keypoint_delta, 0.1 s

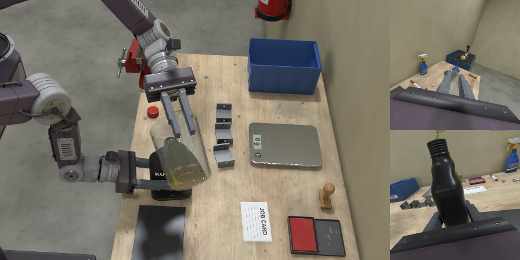R -44 1064 819, 95 28 11, 12 0 -99, 57. L -3 769 718, 29 26 -92, -95 -1 -30, 22. Camera 1145, 2 73 68, 100 -3 0

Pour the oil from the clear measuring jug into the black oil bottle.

R500500500501500491499500510 L499501502520496506480496493
